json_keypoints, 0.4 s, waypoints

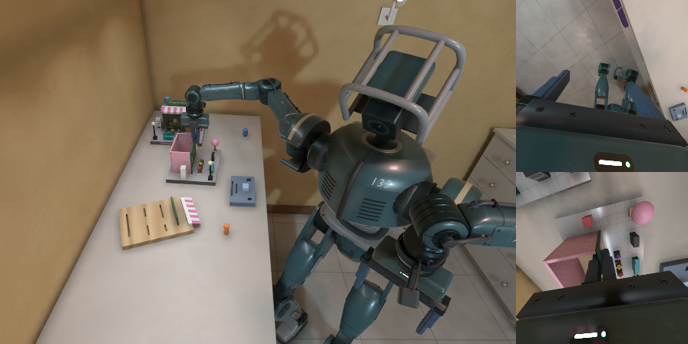R 69 -735 885, 1 0 -100, -69 73 0, 4. L 359 211 1110, 0 0 -100, 0 -100 0, 110. Base. Camera 777 227 1624, -61 -51 -60, -68 72 7
{"right": {"points": [67.5, -735.5, 1004.6, 77.1, -743.8, 884.7, 60.5, -726.3, 884.5]}, "left": {"points": [359.3, 211.5, 1229.9, 359.5, 146.4, 1109.9, 359.4, 276.4, 1109.9]}, "base": [0.0, 0.0, 0.000]}

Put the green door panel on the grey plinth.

{"right": {"points": [67.5, -735.4, 1004.6, 81.8, -749.0, 884.7, 55.8, -721.1, 884.5]}, "left": {"points": [359.4, 211.2, 1229.9, 359.6, 146.2, 1109.9, 359.4, 276.2, 1109.9]}, "base": [-0.1, -0.1, 0.000]}
